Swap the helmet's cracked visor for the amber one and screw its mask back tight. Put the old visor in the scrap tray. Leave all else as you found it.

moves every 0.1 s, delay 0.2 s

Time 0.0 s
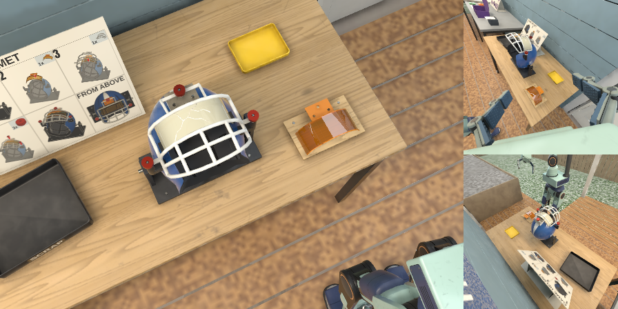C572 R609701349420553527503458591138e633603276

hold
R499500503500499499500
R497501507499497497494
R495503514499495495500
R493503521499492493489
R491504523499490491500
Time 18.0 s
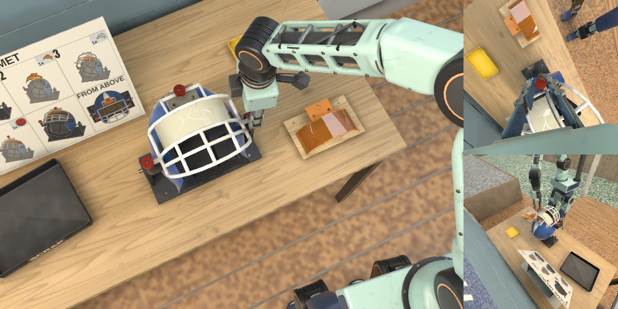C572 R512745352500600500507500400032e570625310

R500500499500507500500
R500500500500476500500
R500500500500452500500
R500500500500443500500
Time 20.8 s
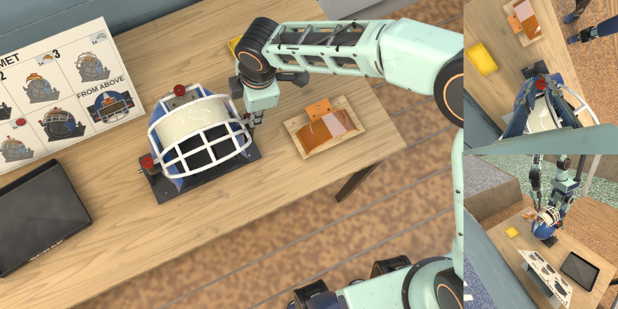C572 R512745352500600500536500407024e571625311

R500499500500445500510
R500499500500467500508
R500500500500494500500
R500501500500524500500
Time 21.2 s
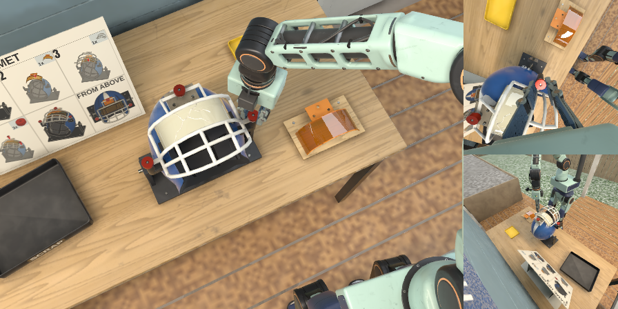C572 R512744352500600500594500466026e578629317

R500500499500547500500
R500500499499557500500
R500500500500559501500
R500500501500560500500
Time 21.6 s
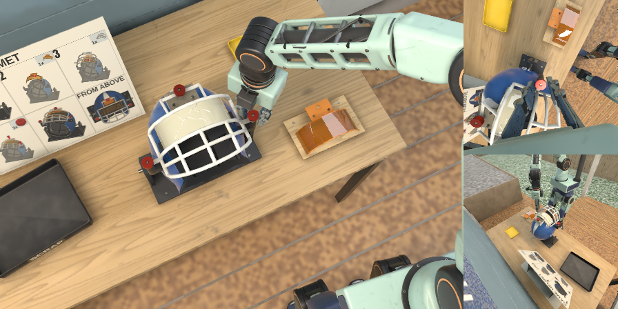C572 R512744352501600500582500443032e576628315

R500500500500559500500
R500500500500558500500
R500500500499555500468
R500500500500533500500
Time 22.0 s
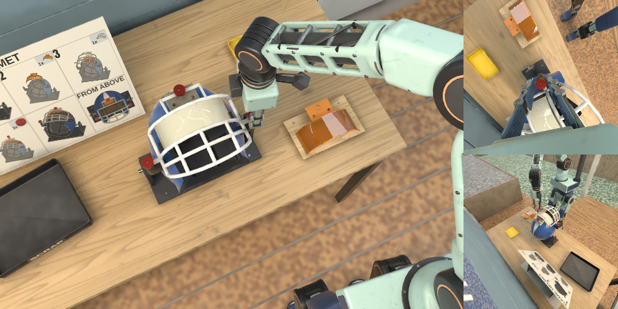C572 R512744352500600500506500400032e570624309

R500500500500506500500
R500500500500476500500
R500500500500452500500e513504512
R500500500500442500500
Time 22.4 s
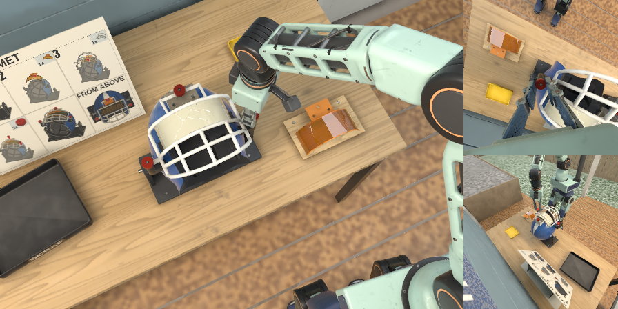C572 R512744352500600500462500407024e567624307

R500500500500441500500
R500500500501441500500
R500500500501440500500
R500500500500442500500
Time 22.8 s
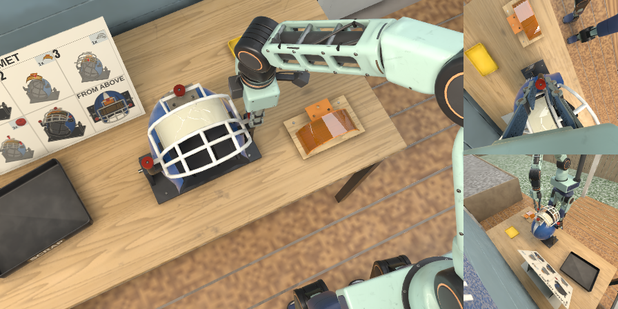C572 R512744352500600500535500406024e572626312

R500500500500445500500
R500500500500465501500
hold
hold
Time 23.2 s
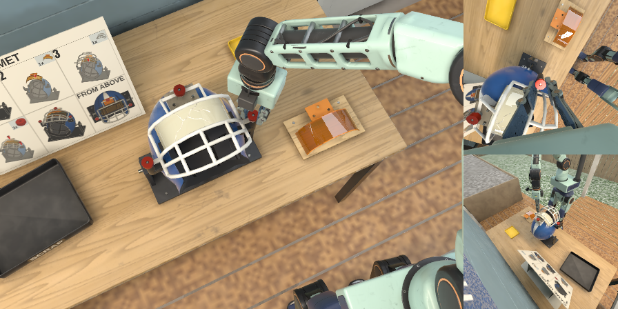C572 R512744352501600500594499466024e577629317

R500500500500500500500
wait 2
R500500500500501500510
R500500500500506500508
R500500500500526500500
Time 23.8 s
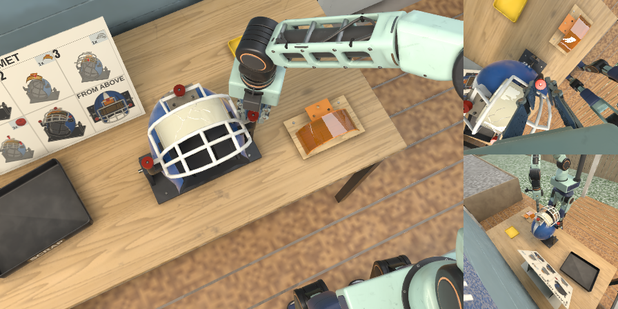C572 R512744352500600500597500477024e578629318

R500500500500547500500
R499500500500557500500
R500500500500559500500
R500500500500560500500e490494489
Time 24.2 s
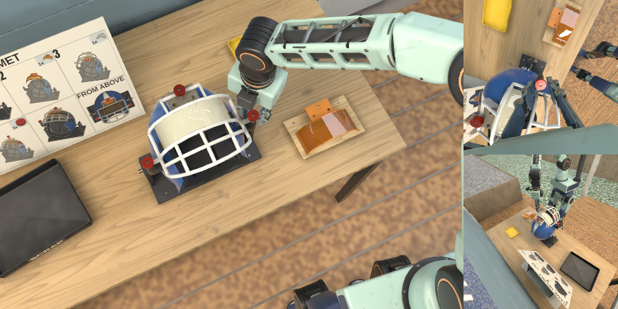C572 R512744352501600500582500443032e575627315

R500500500500560500500
R500500500500558500500
R500500500500554500468
R500499500500534500500
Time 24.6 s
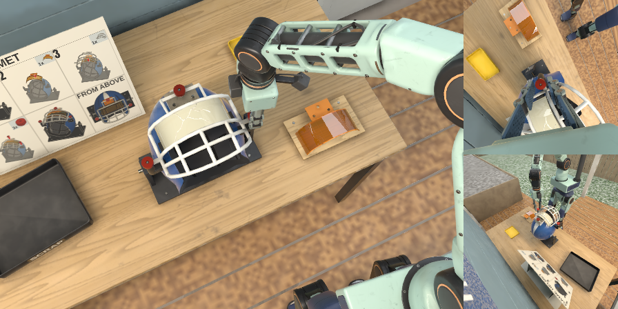C572 R512744352500600500506500400032e570625310

R500500500500506500500
R500500500500475500500
R500500500500452500500
R500500500500442500500
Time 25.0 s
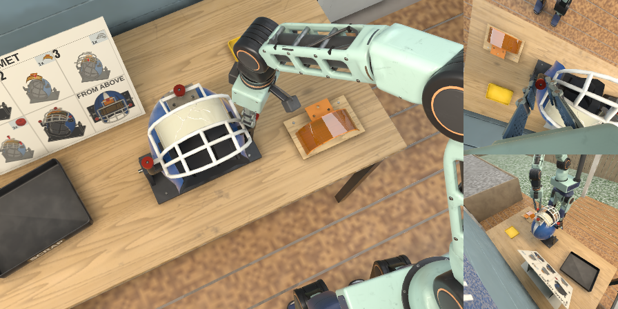C572 R512744352501600500458501409025e567624307

R500500500500441500500
R500500500500440500500
R500500500500441500500
R500500500500442500500
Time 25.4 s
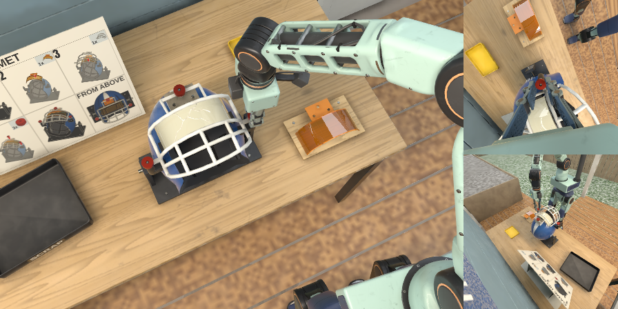C572 R512744352501600500535500406024e572625312

R500500500500445500510
R500500500500466500507
R500500500500494500500
R500500500500524500500
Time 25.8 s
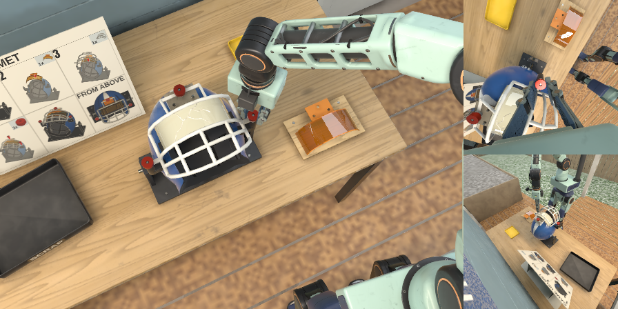C572 R512744352500600500594500467026e577629317

R500500500500548500500
R500500499499558500500
R500500500500558501500
R500500500500559500500
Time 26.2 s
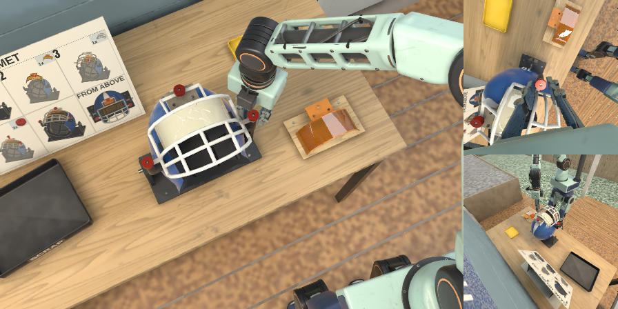C572 R512744352500600500575500433031e574627314

R500499500500559500500
R500500500500560500500e489496490
R500500500500555500468
R500500500499533500500
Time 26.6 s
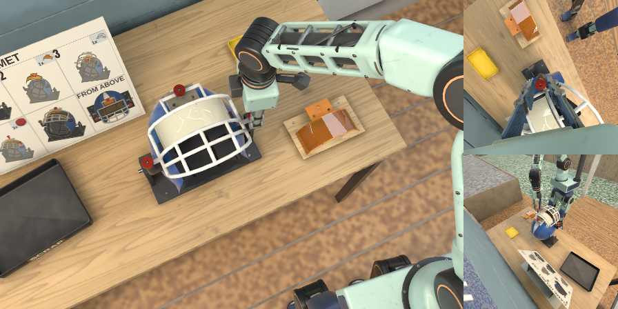C572 R512744352500600500507500400031e569624309

R499500500500507500500
R501500501500476500500
R501500500500452500500
R500500500500442500500
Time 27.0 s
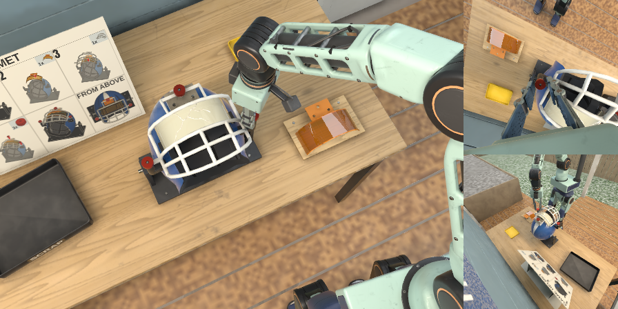C572 R512744352500600500458500409031e567624307

R500500500500441500500
R500500500500441500500
R500500500500441500500
R500500500500442500500
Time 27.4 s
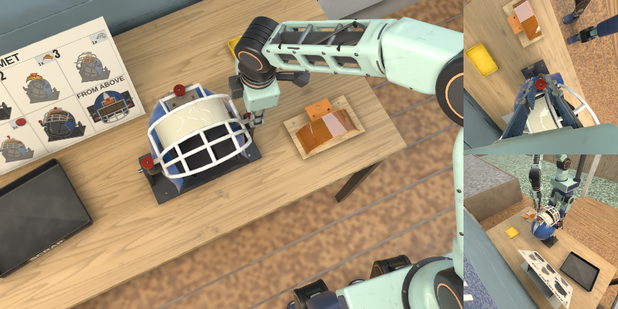C572 R512744352500600500546500411025e573626313

R500500500500445500510
R500500500500466500507
R500500500500493501500
R499500500500524501500
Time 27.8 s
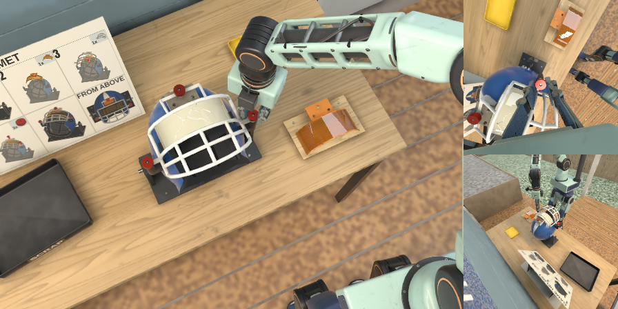C572 R512744352501600500594499466025e577629317

R500500499500548500500
R500500499500558500500
R500500500500559500500
R500500500499559500500
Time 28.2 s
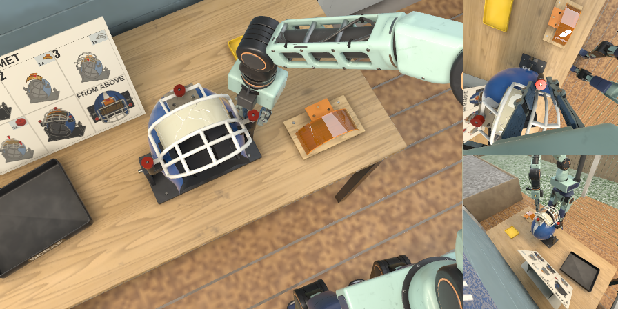C572 R512744352500600500582500443032e576627315

R499500501499560500500
R500500500500559500500
R500500500500555500468
R500500500500533500500
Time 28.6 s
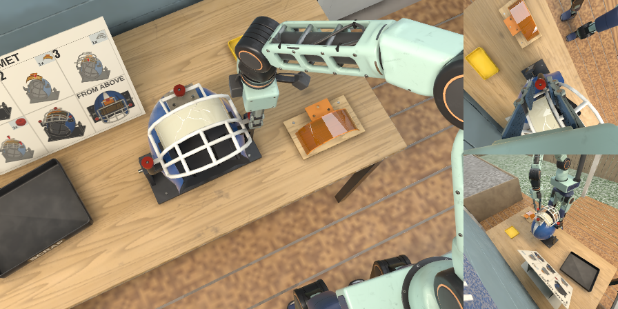C572 R512744352500600500507500400032e570625310

R500500500500506500500e501500502
R500500500500476500500
R500500500500452500500
R500500500500442500500
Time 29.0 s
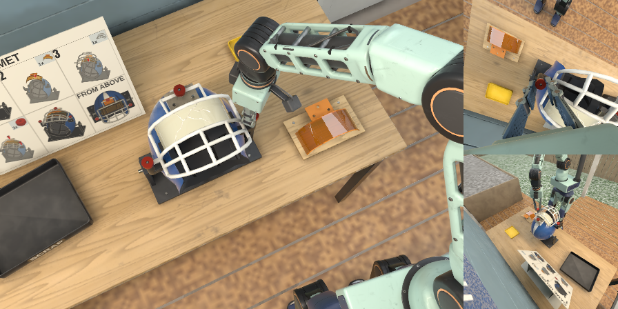C572 R512744352500600500458500409025e567623307

R500500500500440500500
R500500500501441500500
R500500500501441500500
R500500500500441500500
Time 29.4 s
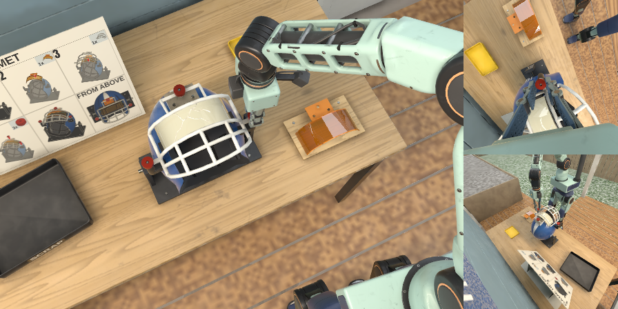C572 R512744352500600500536500407024e572625312

R500499500500446500510
R500499500500467500508
R500500500500493501500
R500501500500524501500
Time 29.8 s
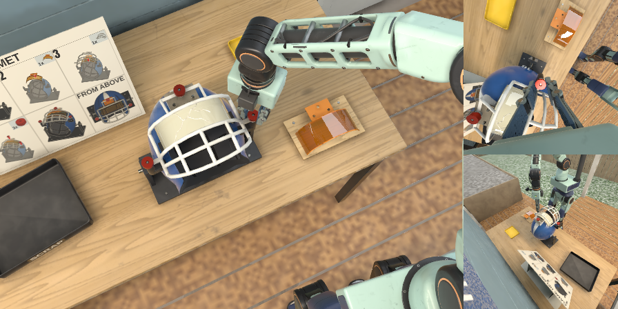C572 R512744352501600500594499466025e577629317

R500500500500548500500
R499500499500558500500
R500500500500559500500
R501500500499559500500
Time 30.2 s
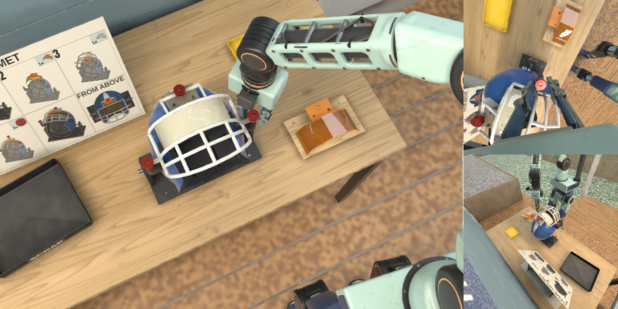C572 R512744352500600500582500442032e576627315

R500499501499559500500
R500500500500559500500e489496490
R500500500500554500467
R500500500500534500500
